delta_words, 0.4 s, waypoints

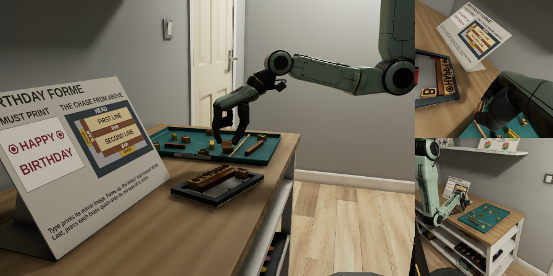R 56 269 1061, -12 99 -1, -99 -12 -11, 13, tips 20 33 148, 21 77 150, 9 54 76, -13 52 68. Base. Camera 349, 0 24 97, 100 0 0

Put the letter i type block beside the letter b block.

R right 12 down 6 near 91 cw 25 tipleft 4 close 13t501509498i501491498m500500500r500500500
